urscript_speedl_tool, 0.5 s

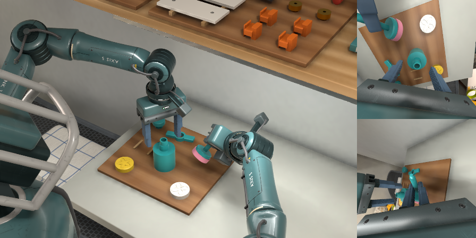R 70 904 1020, -38 56 74, 78 62 -7, 11. L -52 905 1045, 0 100 -1, -89 -1 -45, 70. Base. Camera 1007, -1 63 78, 100 1 0

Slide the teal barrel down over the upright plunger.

speedl(in_tool([-0.016, 0.010, 0.062, -0.11, 0.18, -1.43]), a=5) # right
rq_move(254) # right
speedl(in_tool([0.000, 0.000, 0.000, 0.00, 0.00, 0.00]), a=5) # left
rq_move(92) # left
set_base([0.000, 0.000, 0.000])
